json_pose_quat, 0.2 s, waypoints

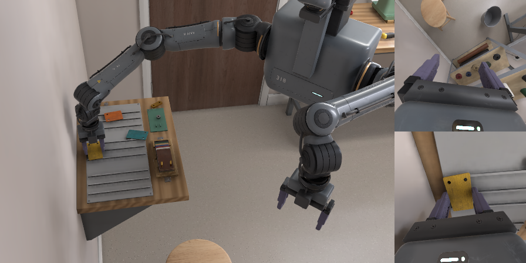R 488 -617 19, -1 -1 -100, -77 64 0, 53. L 584 219 412, 0 0 -100, 0 100 0, 94. Base. Camera 1282 328 1331, -60 -37 -71, -56 83 5
{"right": {"position": [0.488, -0.617, 0.019], "rotation": [0.004, 0.427, -0.904, 0.002], "gripper": 0.053}, "left": {"position": [0.584, 0.219, 0.412], "rotation": [0.001, 0.000, -1.000, 0.000], "gripper": 0.094}, "base": [0.000, 0.000, 0.000]}

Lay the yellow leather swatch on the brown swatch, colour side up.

{"right": {"position": [0.488, -0.617, 0.026], "gripper": 0.050}, "base": [0.000, 0.000, 0.001]}
